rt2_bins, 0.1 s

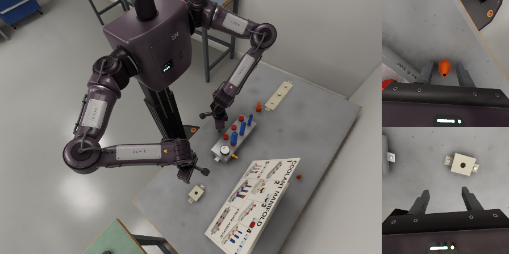R 405 -248 972, 0 0 -100, 34 -94 0, 68. L 314 75 875, -1 1 -100, -72 70 1, 47. Base. Camera 670 -380 1848, -42 31 -85, 73 67 -12

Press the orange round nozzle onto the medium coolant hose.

0 128 128 128 128 128 128 98 128 128 128 128 128 128 228 128 128 128
